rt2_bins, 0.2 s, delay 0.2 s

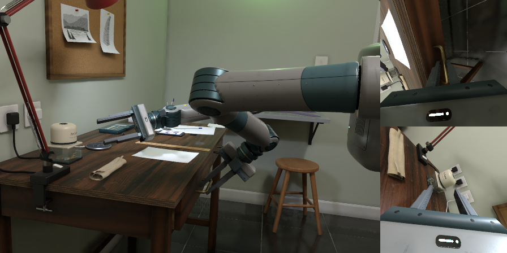R 897 -118 840, 73 66 -17, 49 -33 81, 70. L 535 -142 676, 69 0 -72, -72 0 -69, 21. Base. Camera 363 920 1072, 21 -96 -18, -97 -22 5

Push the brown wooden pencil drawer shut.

0 128 128 128 128 128 128 116 129 128 128 128 128 128 211 128 128 128
